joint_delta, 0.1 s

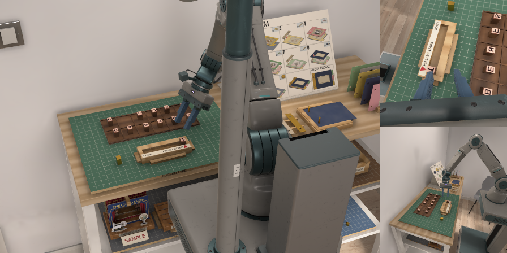R joints 9 42 4 109 37 52 36, 501 64 909, -18 53 -83, 95 32 0, 38. Torso joints 570. Base. Camera -822 492 1932, 76 -26 -60, -33 -94 -1

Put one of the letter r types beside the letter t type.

R443534467375363558490500 B500500500
